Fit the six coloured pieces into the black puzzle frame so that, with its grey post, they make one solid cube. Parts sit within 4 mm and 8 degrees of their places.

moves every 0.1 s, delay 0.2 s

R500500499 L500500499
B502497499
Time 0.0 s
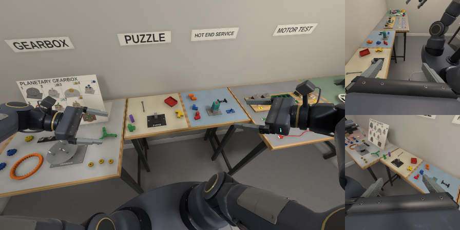C549 R559584325435552556559488580110e542535240 L434599320587547516514508401110e410539245

B506490498
R502500501 B512479496
L503499502 B518468493
B524460491
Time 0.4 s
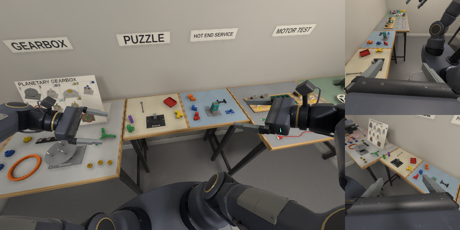C549 R560583326436552556559488580110e543535241 L434599320587547517514508401110e411539246

B527454489
B530448488
B532445488
B533445488
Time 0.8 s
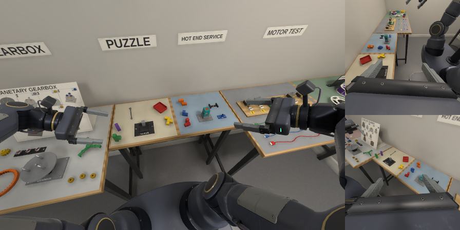C549 R559584325435552556559488580110e540535238 L434599320587547517514508401110e408539242

B531446488
B529449488
B526455490
B523461491
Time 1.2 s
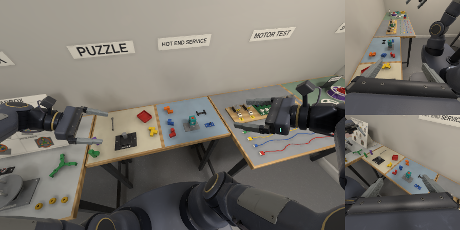C549 R559584325435552555559488580110e540535238 L434599320587547516514508401110e408539242

B518470493
B512480495
B506491498
hold
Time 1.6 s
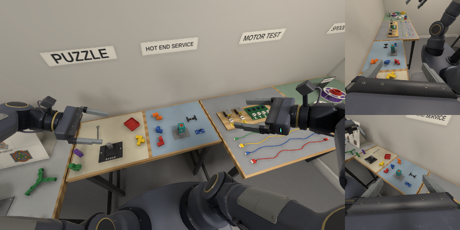C549 R559584325435552555559488580110e541535239 L434599320587547516514508401110e409539243

hold
hold
hold
hold
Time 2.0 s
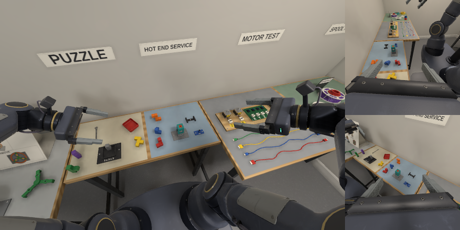C549 R559584325435552556559488580110e542535241 L434599320587547516514508401110e410539245

hold
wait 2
L502500502501500500500
L504500508503499499500
L507500515506497499500
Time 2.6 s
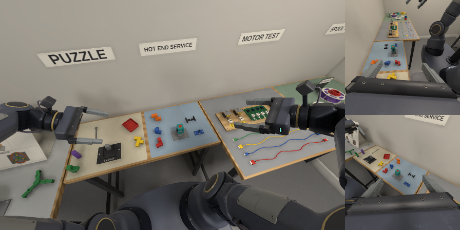C549 R559584325435552555559488580110e542535241 L435599321587547517514508401110e410539245

L510499522508496499500
L513499529510495498500
L515500536512493498500
L516500540513491498500
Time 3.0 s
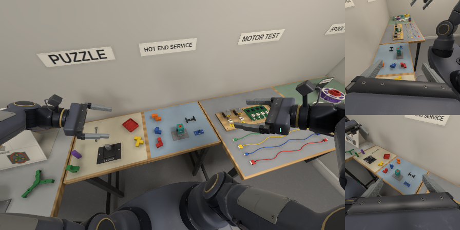C549 R559584325435552556559488580110e542535240 L439599332586541529521521405110e409539248

L517499543513490498500e493506513
L517499547513488498500e491507515
L516502547511485498500e493507517
L515505546509484499500e494507518
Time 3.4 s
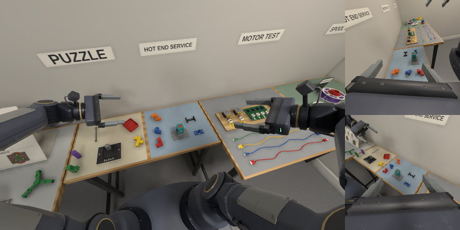C549 R559584325435552556559488580110e542535240 L447599352581531549537538415110e406542255

L513509543506483501500e494509519
L512515541503482502500e494510520
L511522534499482503500e494511520
L511528526495483504500e494511520
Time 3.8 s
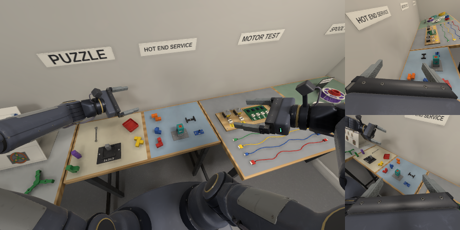C549 R559584325435552556559488580110e542535240 L452605370566529569555544429110e404545263

L511535516490485506500e495511520
L513541506487487507500e496512520
L515543496484490508500e496513519
L518546485481494509500e497513519
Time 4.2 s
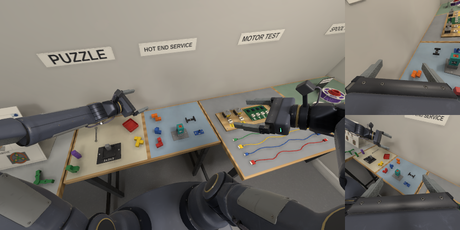C549 R559584325435552556559488580110e542535240 L458621376547545575566538435110e402551272

L518543477480498509500e497512518
L519541469479501508500e497513517
L521538462478504508500
L520531459480505507500
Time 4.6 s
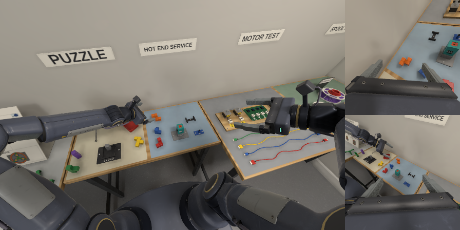C549 R559584325435552556559488580110e542535240 L465638368539569561564527428110e400556280

L518524460482506506500
L516519462483507505500
L514514465485508504500
L510510470488507503500
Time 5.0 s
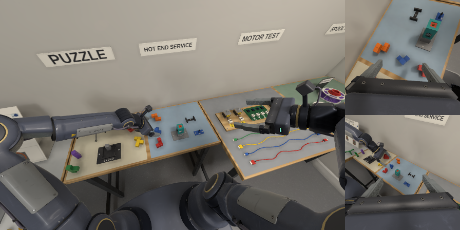C549 R559584325435552555559488580110e542535240 L474650349536587532554509416110e400561286

L507506477491505502500
L505503485494503501500
L503501492497502500500
hold
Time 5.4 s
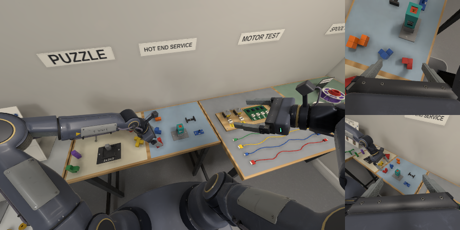C549 R559584325435552555559488580110e542535240 L477653341536591520548500412110e399564288

hold
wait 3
L499499499
hold
hold
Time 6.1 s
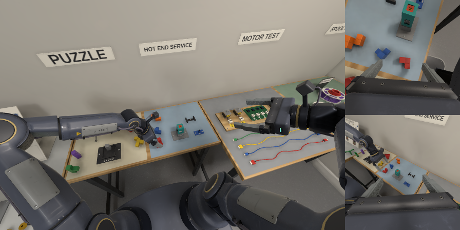C549 R559584325435552555559488580110e542535240 L477653340536591519547500412110e399564288

L500499499
hold
L501500499501500500460
L503505500501500500460
L505511502500500500460
L506515503
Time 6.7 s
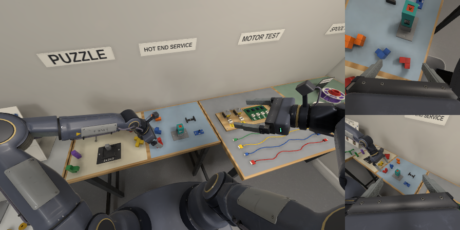C549 R559584325435552555559488580110e542535240 L477654340536591519547500412110e400564289

L506516503
L506513502
L504510500
L503510499498500500500
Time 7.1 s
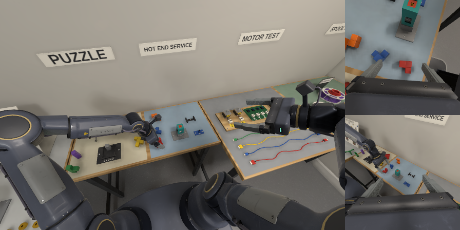C549 R559584325435552556559488580110e542535241 L480660343535591522548502412110e403566293

hold
L501502500499500499460
L500498498500500500460
L500498498500500500460
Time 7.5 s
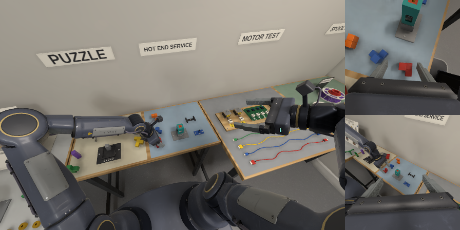C549 R559584325435552555559488580110e542535240 L480662342536591519548500412058e403568295

L500499499500500500460
L499500499500500500472
hold
L500499499
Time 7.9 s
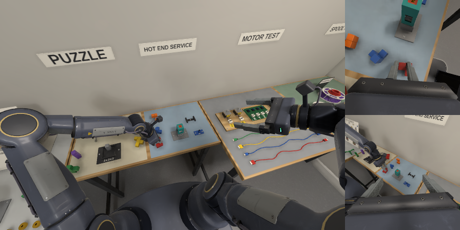C549 R559584325435552555559488580110e542535240 L480662342536591519548500412018e403568295

hold
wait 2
L500489499
L499478499500499500500
L495471499500493500500
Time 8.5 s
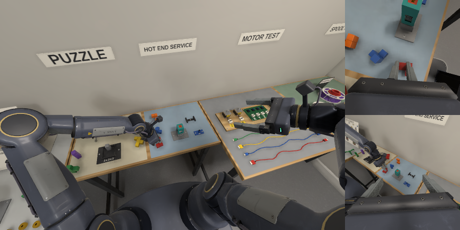C549 R559584325435552555559488580110e542535240 L480659342536591519548500412018e403567294

L491469498500486500500
L485472496500478500500e509467469
L479480495500471500500
L474488494500468500500
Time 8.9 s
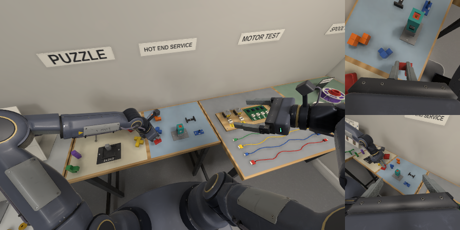C549 R559584325435552555559488580110e542535240 L475647341530591528569500427018e404557284

L472493493500467500500
L471497493500467500500
L470499493500466500500
L470499493500466500500
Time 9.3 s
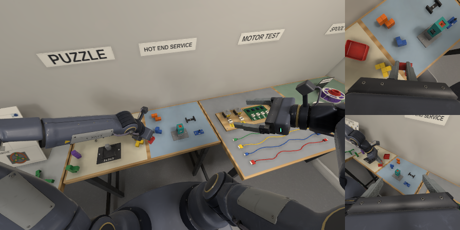C549 R559584325435552555559488580110e542535240 L465645339515591538593500463018e411545272

L470499492500466500500
L470499491500466501500
L470498491500466501500
L471499490500466500500
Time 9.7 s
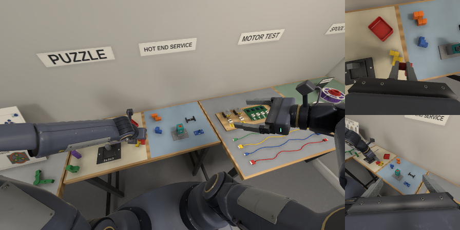C549 R559584325435552555559488580110e542535240 L452644336495591541599500513018e416541266

L471499490500467500500
L470499490500467500500
L471499489500466500500
L472499489500466500500
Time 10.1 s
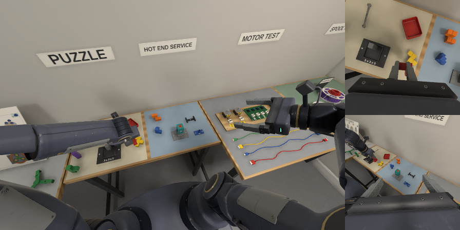C549 R559584325435552555559488580110e542535240 L439644332476591533581500559018e418539264

L472499489500467500500
L472499489500467500500
L473499488500467500500
L473499488500467500500
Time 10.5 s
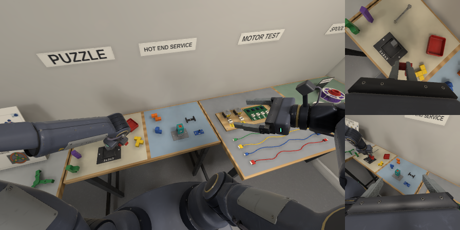C549 R559584325435552555559488580110e542535240 L426644327463591517541499591018e419539265

L474499488500468500500
L474499488499470500500
L475499489499475500500
L476502490500482501500
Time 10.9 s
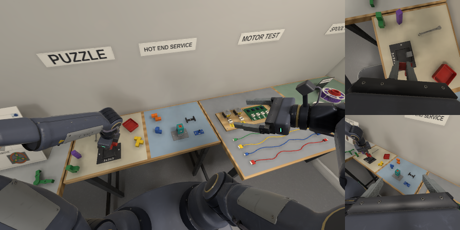C549 R559584325435552555559488580110e542535240 L415644322460592498493500600018e418540267

L478506491500488501500
L486511494500494500500
L494514497
L498509499
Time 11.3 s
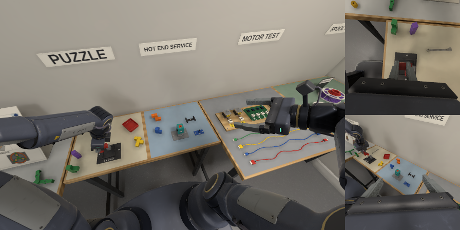C549 R559584325435552555559488580110e542535240 L406646319461591489473500596018e416541268

hold
hold
hold
L500501500
L500503500
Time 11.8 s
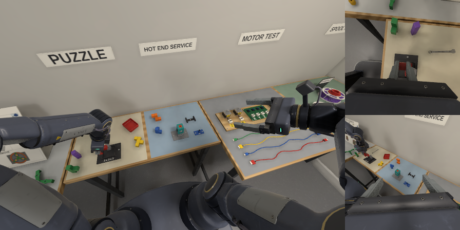C549 R559584325435552555559488580110e542535240 L405649319461591489473500596018e416542269

L499505499
L500505499
L500504499
L500504499
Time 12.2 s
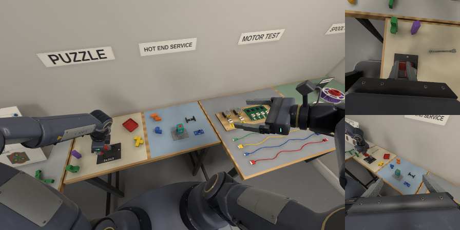C549 R559584325435552555559488580110e542535240 L405651319461591489473500596018e416543270

L500505499
L500505499
L500505499
L500505499
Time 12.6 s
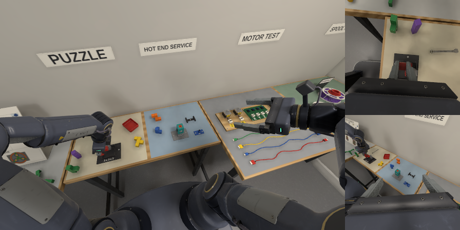C549 R559584325435552555559488580110e542535240 L405653319461591489474500596018e416543272

L501505499
L501505499
L500505500
L500505500
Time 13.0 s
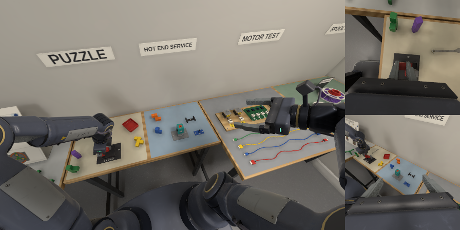C549 R559584325435552555559488580110e542535240 L405656319461591489473500596018e416544274

L501504500
L501504501
L501505501
L500505500
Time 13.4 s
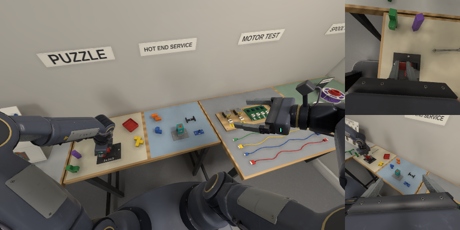C549 R559584325435552555559488580110e542535240 L406658319461591489474500596018e416545276

L500505499
L499505498
L499503498
L499501499
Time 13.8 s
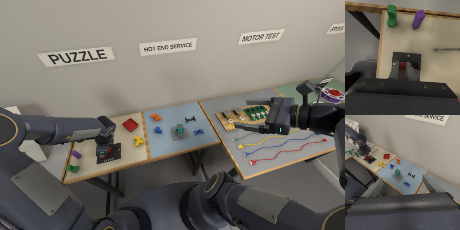C549 R559584325435552555559488580110e542535240 L406660319461591489474500596018e416546278

hold
hold
L500500499500500500510
L500500499500500500508
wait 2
